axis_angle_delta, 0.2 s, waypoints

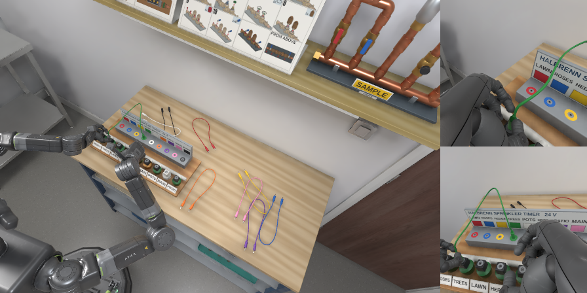R 581 -135 1046, 17 68 -72, 97 -26 -1, 14, tips 18 26 107, 17 67 108, 6 43 74, -10 40 66, -22 39 60. L 661 26 962, 47 -46 -76, -70 -71 0, 5, tips 21 -32 106, 19 -60 108, 7 -44 66, -10 -42 58, -22 -41 52. Base. Camera 100 -637 2035, 55 10 -83, 33 -94 10

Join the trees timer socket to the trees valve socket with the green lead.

right position: 0.0 0.0 0.0; gripper: 1.4; thumb: 0.0 -0.1 0.0; index: 0.0 0.0 0.0; middle: 0.0 0.0 0.0; ring: 0.0 0.0 0.0; little: 0.0 0.0 0.0
left position: 0.0 0.0 0.0; thumb: -0.2 0.0 0.0; index: -0.1 -0.1 0.0; middle: 0.0 0.1 0.7; ring: 0.0 0.1 0.4; little: 0.1 0.1 0.3
base: 0.0 0.0 0.0
